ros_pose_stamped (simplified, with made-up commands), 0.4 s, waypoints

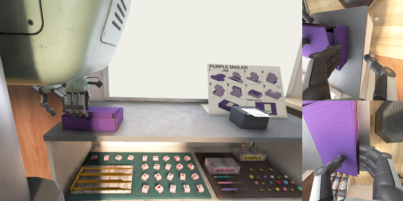R 450 73 806, 17 -2 -99, -98 7 -17, 36, tips 0 -29 145, 23 25 147, 0 25 146, -23 25 147. L 515 196 781, -2 -37 -93, 7 93 -37, 60, tips 0 39 145, 23 -32 146, 0 -38 146, -23 -39 147. Base. Camera -163 -166 1029, 96 -4 -28, -4 -100 4
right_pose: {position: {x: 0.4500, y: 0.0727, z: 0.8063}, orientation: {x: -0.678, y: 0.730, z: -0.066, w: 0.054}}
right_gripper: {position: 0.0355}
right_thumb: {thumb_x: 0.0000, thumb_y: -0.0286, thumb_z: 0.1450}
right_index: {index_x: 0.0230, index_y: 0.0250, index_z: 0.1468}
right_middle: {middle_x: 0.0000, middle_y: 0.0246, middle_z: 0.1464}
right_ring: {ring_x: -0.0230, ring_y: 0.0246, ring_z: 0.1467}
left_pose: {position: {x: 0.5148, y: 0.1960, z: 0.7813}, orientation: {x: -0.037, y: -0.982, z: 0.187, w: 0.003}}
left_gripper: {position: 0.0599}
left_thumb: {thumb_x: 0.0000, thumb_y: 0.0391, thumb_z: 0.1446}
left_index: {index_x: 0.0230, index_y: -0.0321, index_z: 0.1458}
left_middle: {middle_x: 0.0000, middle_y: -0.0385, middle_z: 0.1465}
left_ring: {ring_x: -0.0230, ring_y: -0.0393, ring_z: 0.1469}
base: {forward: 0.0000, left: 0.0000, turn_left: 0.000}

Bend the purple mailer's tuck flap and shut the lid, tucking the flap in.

right_pose: {position: {x: 0.4485, y: 0.0732, z: 0.7975}, orientation: {x: -0.680, y: 0.731, z: 0.032, w: -0.035}}
right_gripper: {position: 0.0319}
right_thumb: {thumb_x: 0.0000, thumb_y: -0.0236, thumb_z: 0.1450}
right_index: {index_x: 0.0230, index_y: 0.0258, index_z: 0.1468}
right_middle: {middle_x: 0.0000, middle_y: 0.0254, middle_z: 0.1465}
right_ring: {ring_x: -0.0230, ring_y: 0.0254, ring_z: 0.1467}
left_pose: {position: {x: 0.5132, y: 0.1954, z: 0.7775}, orientation: {x: -0.035, y: -0.982, z: 0.183, w: 0.005}}
left_gripper: {position: 0.0449}
left_thumb: {thumb_x: 0.0000, thumb_y: 0.0395, thumb_z: 0.1446}
left_index: {index_x: 0.0230, index_y: -0.0381, index_z: 0.1458}
left_middle: {middle_x: 0.0000, middle_y: -0.0342, middle_z: 0.1465}
left_ring: {ring_x: -0.0230, ring_y: -0.0429, ring_z: 0.1475}
base: {forward: 0.0000, left: 0.0002, turn_left: 0.000}
